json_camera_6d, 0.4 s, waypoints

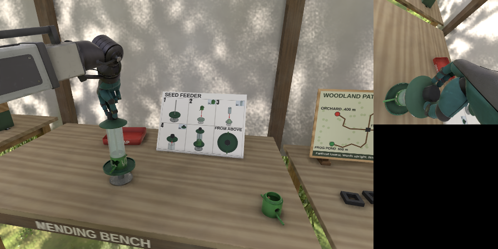R -264 -39 752, 18 92 35, -58 -19 79, 44, tips 15 16 121, 23 75 122, 6 75 122, -8 29 71, -18 31 63. Base. Camera 507, -1 -93 -36
{"arm": {"position": [-0.264, -0.039, 0.752], "rotation": [-0.792, 0.347, -0.502, -0.583, -0.188, 0.790], "gripper": 0.044, "thumb": [0.015, 0.016, 0.121], "index": [0.023, 0.075, 0.122], "middle": [0.006, 0.075, 0.122], "ring": [-0.008, 0.029, 0.071], "little": [-0.018, 0.031, 0.063]}, "base": [0.000, 0.000, 0.000]}

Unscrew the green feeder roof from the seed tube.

{"arm": {"position": [-0.262, -0.039, 0.752], "rotation": [-0.965, 0.060, 0.254, 0.230, -0.261, 0.937], "gripper": 0.044, "thumb": [0.015, 0.018, 0.122], "index": [0.023, 0.076, 0.123], "middle": [0.006, 0.077, 0.123], "ring": [-0.008, 0.032, 0.077], "little": [-0.018, 0.032, 0.071]}, "base": [0.000, 0.000, 0.000]}
